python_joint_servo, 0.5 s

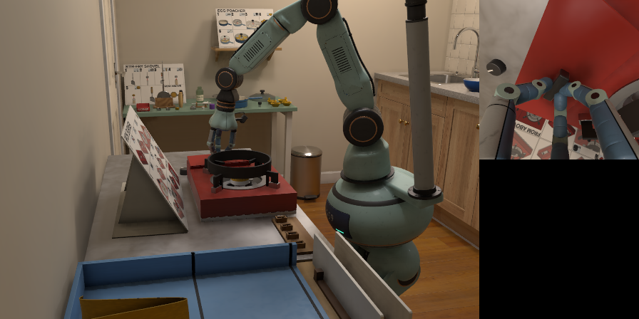R joints 31 8 118 10 37 -123, 358 -213 104, 13 -6 -99, 9 99 -5, 6, tips 0 -18 146, 4 6 146, -6 6 142. Torso joints 180. Base. Camera 763 1221 535, -30 -91 -29, -95 31 0
arm.servo_j([0.535, 0.133, 2.068, 0.180, 0.642, -2.138])
arm.gripper.move(0.006)
arm.move_thumb(0.000, -0.018, 0.146)
arm.move_index(0.004, 0.006, 0.146)
arm.move_middle(-0.006, 0.006, 0.142)
torso.move(0.180)
base.move(0.000, 0.000, 0.000)

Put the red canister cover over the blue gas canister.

arm.servo_j([0.547, 0.127, 2.109, 0.239, 0.568, -2.204])
arm.gripper.move(0.008)
arm.move_thumb(-0.001, 0.007, 0.131)
arm.move_index(-0.009, -0.015, 0.132)
arm.move_middle(0.010, -0.006, 0.130)
